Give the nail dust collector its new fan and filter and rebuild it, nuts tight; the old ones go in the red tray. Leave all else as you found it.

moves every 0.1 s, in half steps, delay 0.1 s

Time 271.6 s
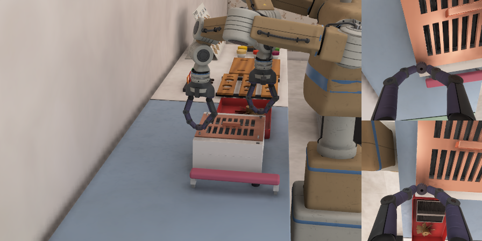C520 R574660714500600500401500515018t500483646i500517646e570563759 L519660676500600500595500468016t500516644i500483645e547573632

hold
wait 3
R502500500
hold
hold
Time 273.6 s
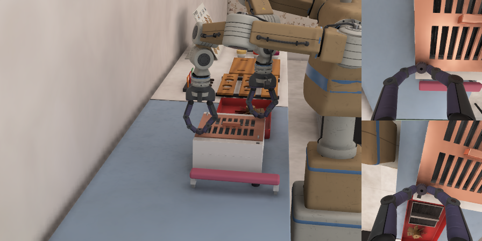C520 R574663713500600500400500499018t500483646i500517646e569565758 L520663675500600500599500489016t500516644i500483645e546576632

hold
R502498500500546500500i500484494e502500496 L502496500500546500500
R502498500502592500500 L502496500500592500500
R504498500500608500500t500512496i500482493 L502496500500608500500
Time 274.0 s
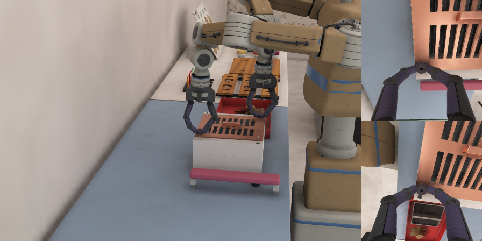C520 R574663713500600500403500523018t500483646i500517646e569565758 L520664675500600500594500466016t500516644i500484645e547575633

R504498500500610500500t500514494i500478490 L502496500500612500500e506474508
R504498500500610500500t500517493i500474488 L504494500500610500500
R504498500500610500500t500518492i500471486 L504496500500610500500
R506498500500612500500t500520490i500469484 L504496500500612500500
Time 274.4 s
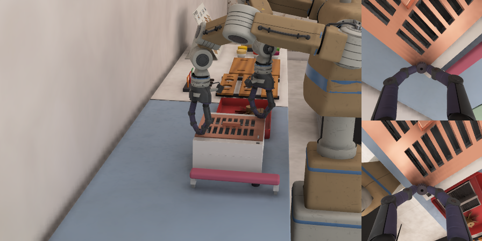C520 R574663713500600500452500587017t500484645i500518646e569568759 L520664675500600500538500408016t500516644i500483645e548569634

R506498500500610500500t500522489i500466482 L504494500500610500500
R506498498500610500500t500521490i500467483 L504496500500610500500e505494512
R508496498500612500500e502490496 L504496500500612500500e500504504
R508496498500612500500e502486496 L504494498500612500500
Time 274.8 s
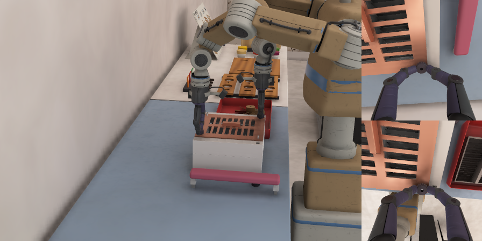C520 R574664714500600500532500595017t500484645i500517646e569569760 L519664676500600500457500410016t500516644i500484645e548567634

R506498496500610500500e500500502 L504496498500610500500e502502508
R506496496498612500500 L504496498500612502500e500510506
R506496496498610500500 L504496498500610502500e500508504
R506498494500612500500e500494498 L504496498500612500500e502504506
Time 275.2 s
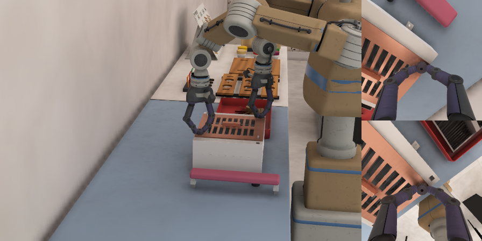C520 R574663714500600500592500539017t500484645i500517646e569570760 L520664676500600500404500472016t500516644i500484645e548567634

R504496492500610500500 L504494498500610500500e500506504
R504496492500612500500t500521490i500469484 L504494496500612502500
R502496492498612500500e500508504 L502496496500612502500e502500506
R502496494498610500500e500506504 L502496498500610500500e502504504
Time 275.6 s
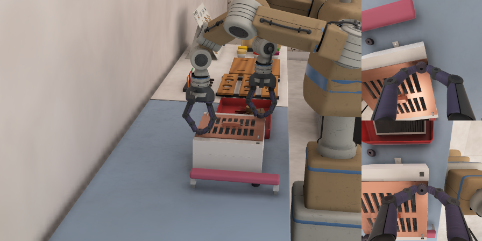C520 R574664714500600501590500457017t500484645i500517646e569569760 L520664676500600500415500553016t500516644i500483645e549567635

R502496494500610500500t500520491i500470485e502494498 L502494498500608500500e500508506
R500496494500610500500e502490498 L502494498500610500500e500506504
R500496494500612502500 L502494498500614500500e500504502
R500496496500612502500 L500496498502612500500
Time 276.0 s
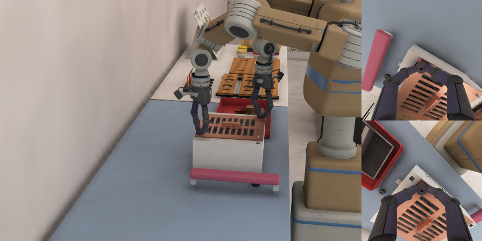C520 R575664714501600500530500405017t500484645i500517646e569568759 L520664676500600500481500598016t500516644i500483645e549568635

R498496496500614502500e500506506 L500494498502612500500e500498502
R498496498500612500500t500519491i500471486e502490500 L500494498500612502500e500504502
R498496498500606500500t500515494i500478491 L500496500500606502500t500475488i500537479
R498496500500588502500t500505498i500492497 L500494500500588500500t500491497i500514495
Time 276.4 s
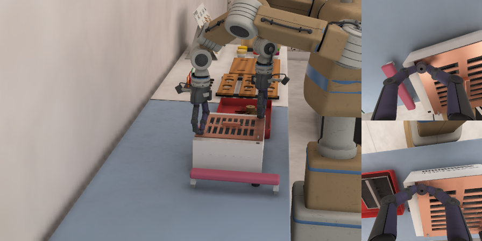C520 R575664714501600500449501414017t500483646i500517646e569569759 L520664676500600500561500580016t500516644i500483645e549566636

R500496500500560502500t500499500i500501500e500502504 L500494500500558500500t500501500i500499500
R500498502500512500500t500497500i500503500 L500496500502508500500t500503500i500497500
R500498500500464500500t500496500i500505500 L502496500502458500500t500503499i500497500
R502498500500426500500t500495500i500505500 L502496500500422500500
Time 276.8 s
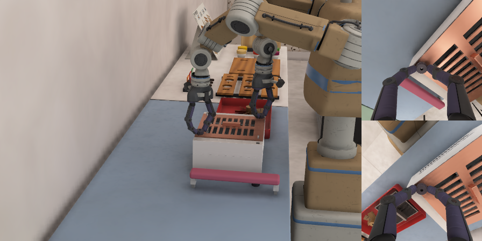C520 R574664714500600500428501431023t500480646i500519647e569569760 L520663676500600500579500562022t500520645i500481646e549566635

R504496500500400500500t500495500e502488498 L502498498500400500500
R504496498500390500500t500497500i500502500 L504498498500390500500i500498500
R502496498500390500500t500499500 L504498498500390500500t500501501
R502498498498388500500e502488500 L504498498500388500500i500498500
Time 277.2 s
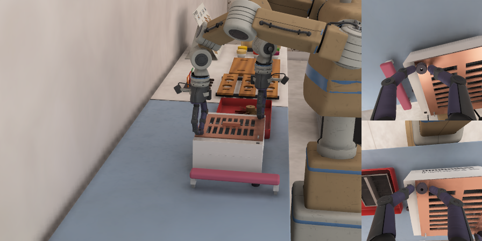C520 R574663714500600500493500400032t500475646i500524647e569566759 L519663676500600500515500599025t500521644i500479646e547571634

R502498500498390500500 L504498498500390500500t500502501
R502498500500390500500 L502498498500390500500t500502501i500498501
R502498500500390500500 L504498498500390500500e502516504
R502496498500390500500 L504496498498392500500e502502508
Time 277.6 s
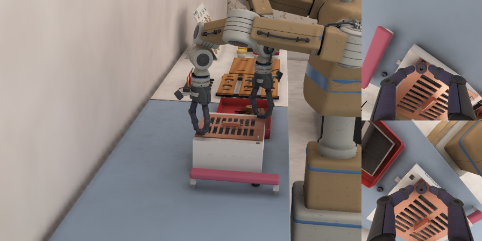C520 R574664714500600500569500428032t500475646i500524647e569564758 L519663676500600501437500577029t500523646i500477646e546575632

R502496500500388502500 L504496500500388500500t500501500e502500506
R502498500500390502500 L504498500500390500500e502502506
R502498498500390500500 L502498498500390500500e500504504
R502498500500388500500 L502498498500388500500e502502504
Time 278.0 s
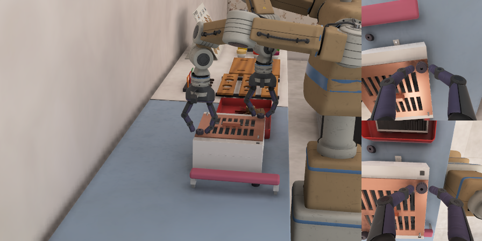C520 R574664714500600500600500504032t500475646i500524647e570561756 L520664676500600500400500505031t500524646i500476647e547575633

R502496500500390500500e504486494 L502496498500390500500e502500506
R504498500500390500500 L504496500500390500500e502504506
R502496498500388500500 L504496500500388500500e502504506
R502498498500386500500 L504500498500386500500e500504504
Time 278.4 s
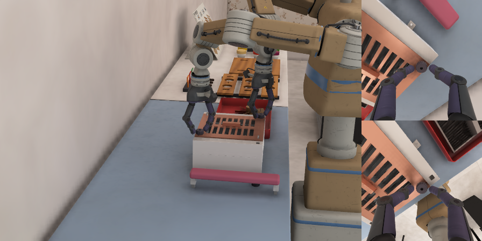C520 R574663714500600500564500576032t500475646i500524647e571558755 L520663676500600500429500429031t500524646i500476647e547575633

R502498500500390500500 L502498498500388500500e500502504
R502498500500390500500 L502498498500390500500e500504504
R502498500500388500500 L504498498500388500500e504502506
R502496500498390500500 L502496498500390500500e500498502
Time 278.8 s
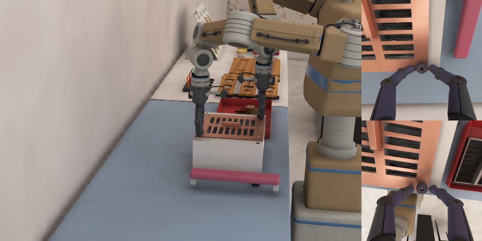C520 R574663714500600500486500599032t500475646i500524647e572556753 L520664676500600500505500400031t500524646i500476647e547575633

R502498500498388500500 L502496500500390500500e500500504
R502498498500388500500 L504496500500388500500e498502502
R502496500500390500500t500505500i500495500 L504496498500388500500t500496500i500506499e500502502
R502498500500390500500 L502498498500388500500
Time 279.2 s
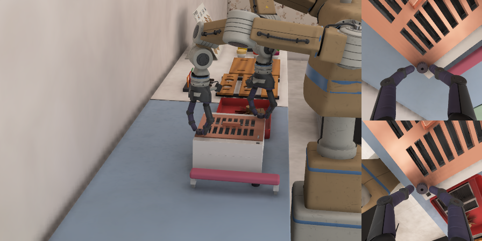C520 R574663714500600500417500555031t500475646i500524647e573553751 L520663676500600500578500438031t500524646i500477647e547574633

R504498500500398500500t500505500i500495500 L502498498500398500500t500496500i500506500
R502498500500436500500t500505500i500495500 L504498498500438500500t500496500i500505500
Rt500505499i500492498 L504498498500476502500t500497499i500505499
Rt500518492i500473487 Lt500481492i500527487
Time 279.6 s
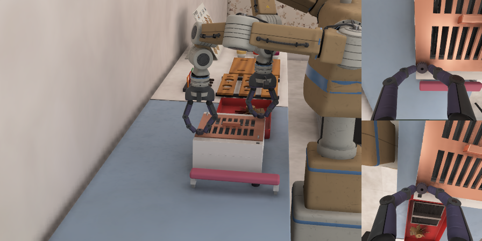C520 R574663714500600500400500499021t500481646i500519647e573552750 L520663676500600500600500492021t500520646i500482647e546577632

Rt500530483i500458473 Lt500468482i500544470
R502496498500508500500t500527485i500461476 L504498500500508500500t500467481i500545468
R502496498500546500500t500526486i500463478e498500502 L504496500500548500500i500544470
R502496498500588502500t500526487 L502496496500590500500t500471484i500541473
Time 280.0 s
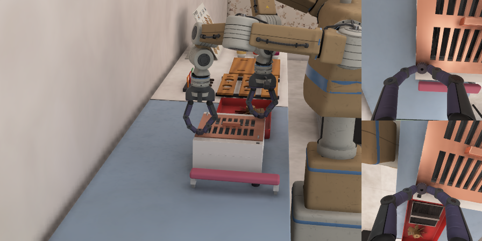C520 R574664714500600500400500506016t500484645i500516646e573553750 L520664676500600500599500486016t500517645i500484645e546576633

R502496498500606502500 L502496496500606500500t500476489i500535480
R502496500500612500500i500462478 L502496496500610500500t500473486i500539476e506476508
R502496500500612500500 L500496498500612500500t500470484i500543472
R502496498500612500500 L500496498500612500500t500469483i500544470
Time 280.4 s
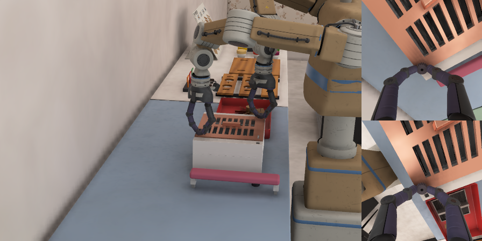C520 R574664714500600500434500575016t500484645i500517646e572555752 L520664676500600500560500420017t500517645i500484645e547572634

R502496498500612500500e498508508 L500496498500614500500
R502496500500610500500 L500496498500610502500
R504496500500612500500 L500496498500612502500i500543471
R504496498500610500500t500525487i500463479 L498496500500610500500e504498508
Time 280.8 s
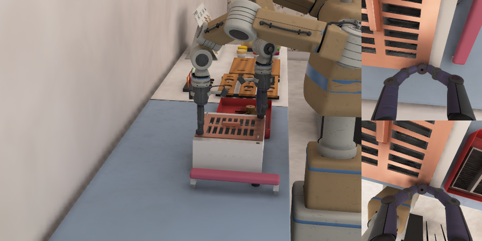C520 R574664714500600500512500599016t500484645i500517646e571558754 L520664676500600500480500402016t500517645i500484645e548567635

R504496498500612500500 L498496500500612500500e500508504
R504496498500612500500 L500496500502612500500
R504496498500610500500e498508506 L500496500500612502500e500502504
R504496498500608500500 L502496500500610502500
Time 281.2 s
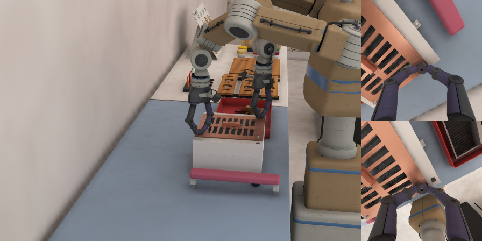C520 R574664714500600500582500557016t500484645i500517646e570560756 L520664675501600500413500450017t500517645i500484645e548567635

R504496498500610500500 L502496500500610500500e500504502
R504496498500612500500 L502496500500610500500e500508504
R504496498500612500500 L502496500500612500500e500506502
R504496498500610500500 L502496500500610500500e502500504
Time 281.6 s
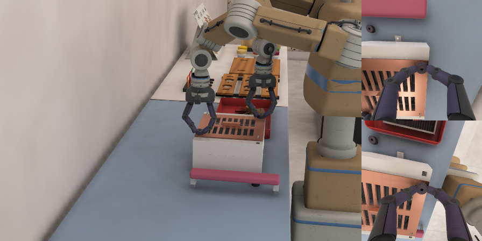C520 R574664714500600500597500477016t500483645i500516646e570563757 L520664676500600500405500530016t500517645i500484645e548567635

R504496498500612500500 L502496500500612500500e500504502
R502496498500608500500 L502496500502610500500
R502496498500608500500 L502496500502610500500e500504502
R502496498500610500500 L502496500500610502500e500506502
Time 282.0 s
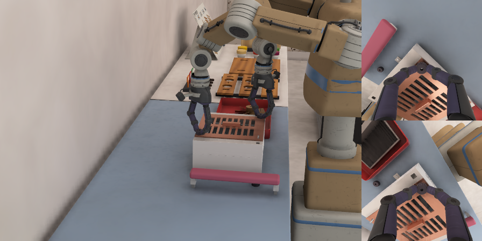C520 R574664714500600500550500413016t500483645i500516646e569566759 L520664676501600500459500591016t500517645i500484645e549567635

R502496498500614500500 L502496500500612502500e500504502
R502496498500614500500 L504496500500612500500e502502506
R502496498500612500500 L502496500500612500500e500504502
R502496498500608500500t500519491i500472486 L502496500500608500500t500477489i500535481
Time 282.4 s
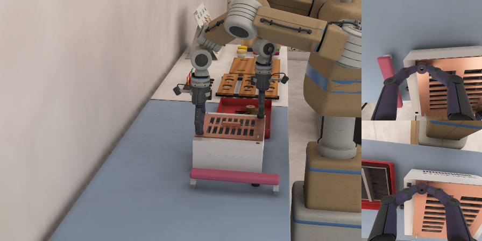C520 R574664714500600500468500405016t500483645i500516646e569568760 L520664676500600500540500592016t500517645i500484645e549567635

R502496498500588500500t500507498i500490497e500504502 L504496500500588500500t500492497i500513495
R502496498500558500500t500499500i500501500 L504496500500560500500t500501500i500499500
R502496498500506502500t500497500i500503500 L502496498502512500500t500503500i500497500
R502496498500456502500t500496500i500504500 L502496498502462500500t500504500i500497500
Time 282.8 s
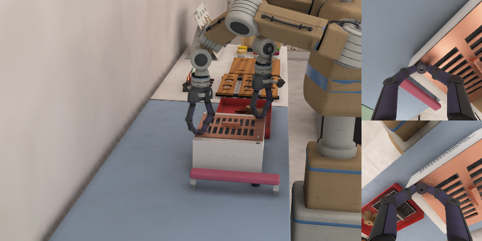C520 R574664714500600500423500436020t500481646i500518646e569569760 L520664676500600500582501557020t500519645i500482646e549565636

R502498500500418500500 L502498498500422500500
R504498500500398500500 L502498498500398500500t500501500
R502498500500388500500i500502500e502488498 L504498498500388500500t500501500i500498500
R502498500502388500500t500499500i500502500 L504496498500388500500t500501501i500498500
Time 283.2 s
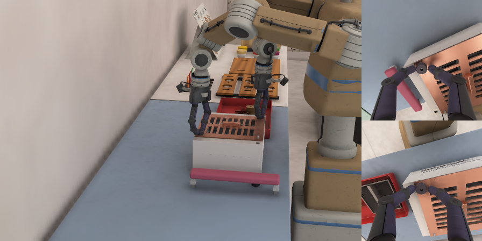C520 R574664714500600499476499403026t500478646i500521646e569567759 L519664676500600500535500594026t500522645i500480646e548569634

R502498500500388500500t500498500i500502500 L504498498500390500500i500498500
R502496498500390500500 L504498498500390500500t500502501i500498500
R502496500500390500500e504484492 L502498498500390500500
R504498500500388500500 L502498498500388500500e498510502
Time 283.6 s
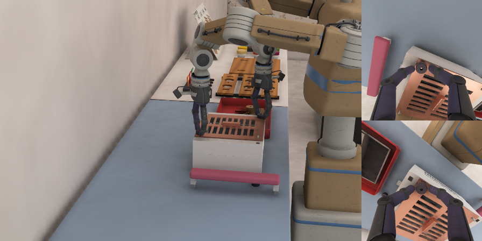C520 R574664714500600500556500417030t500476646i500523646e569564758 L520663676500600500454500589029t500523646i500477646e547574633

R504498498500388500500 L504498498500388500500e502500506
R502498500500388500500 L504496500500390500500
R502498500500388500500 L502498498500388500500e500504504
R502498500500390500500 L502498498500390500500e506498508
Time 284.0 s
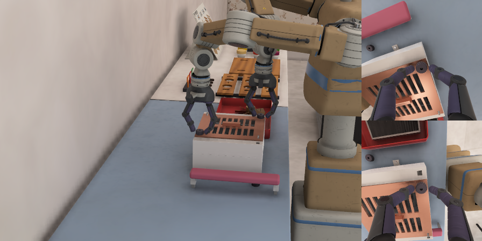C520 R574664714500600500599500487030t500476646i500523646e570562756 L520664676500600500403500525030t500524646i500477646e546575633

R502496498500388502500 L504496500500388500500e502498506
R502496500500390500500 L504496500500388500500e502504506
R502496500500388500500 L502496498500388500500e502502506
R502498500500388500500 L504500498500390500500e500504504
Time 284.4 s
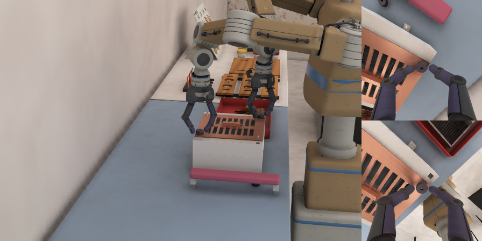C520 R574664714500600500576500565030t500476646i500523646e571559755 L520664676500600500417500444031t500524646i500477646e547574633

R502498498498388500500 L502496498500388500500e500502504
R502498500500388500500 L502498498500388500500e500502504
R502498500500392500500 L504498500500390500500e500502504
R504498500500388500500 L504496498500388500500e500502502
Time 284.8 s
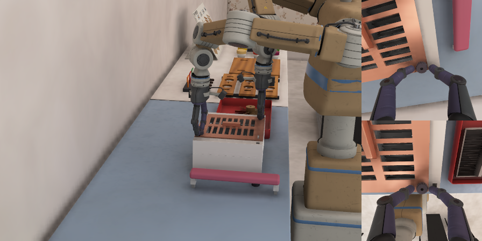C520 R574664714500600500503500600030t500476646i500523646e571557753 L520664676500600500485500401031t500524646i500477646e547575633

R502496500500388500500 L502496498500388500500e498506502
R502496498500390500500 L502498498500390500500e500504504
R502498498500388500500 L502498500500388500500e500500506
R502498500500388500500t500504500i500496500 L504496500500388500500t500495500i500504500
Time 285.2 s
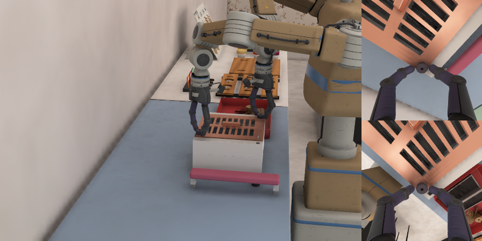C520 R574664714500600500427500569030t500476646i500523646e572554751 L520664676500600500564500423031t500524646i500477646e547575633

R502498500498390500500 L504498498500390500500e496516500
R502498500498398500500t500504500i500496500 L504498498500398500500t500495500i500504500
R502496500500434500500t500504500i500496500 L502496498500436502500t500496500i500504500
Rt500501500i500499500 L502498498500476502500t500500499i500504500
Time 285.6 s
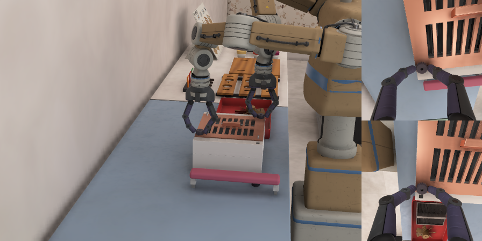C520 R574664714500600500400500499023t500480646i500520646e573552750 L520663676500600500599500489023t500520646i500480646e546578633

Rt500517493i500475489 L504498500t500495498i500506498
Rt500531482i500456471 Lt500485494i500520492
Rt500537476i500449460 Lt500474488i500533482
Rt500534479i500453465 Lt500467481i500542471
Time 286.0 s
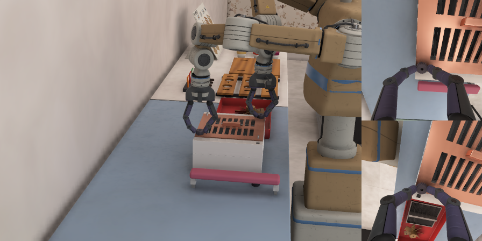C520 R574664714500600500400500495017t500483645i500516645e573552750 L520664676500600500600500494018t500518646i500483646e546578633

R502496500500524500500t500533480i500454467 L502496500500526500500t500469483i500541474
R502496500500570500500t500532481i500454468 L502496500500570500500t500470484i500540475
R502496500500602500500e498508508 L502496500500600500500t500471485i500539476e504478506
R502496500500610500500 L502496500500610500500
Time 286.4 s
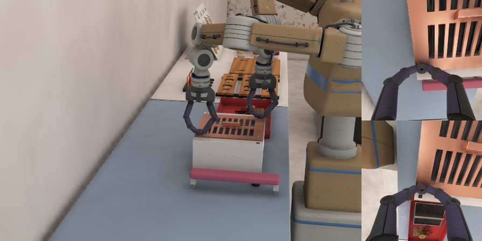C520 R574664714500600500404500528016t500484644i500517645e572553751 L520664676500600500592500461016t500517645i500484645e547575633

R502496500500610500500 L502496500500612500500t500472485i500538477
R502496500500610500500 L502496500500610500500
R504496500500612500500 L502496500500612500500t500472486i500537478
R504496500500612500500e498510506 L502496500500612500500e508476510
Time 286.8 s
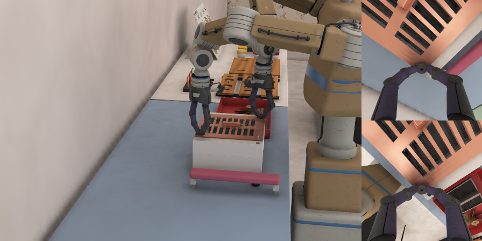C520 R574664714500600500456500590016t500484644i500516645e571556753 L520664676500600500533500406016t500517645i500484645e547571634

R504496500500612500500 L502496500500612500500
R504496500500610500500 L502496500500610500500e506488508
R504496498500612500500 L502496500500614500500e502500504
R504496498500610500500t500531482i500455469 L502496500500612500500e500504502
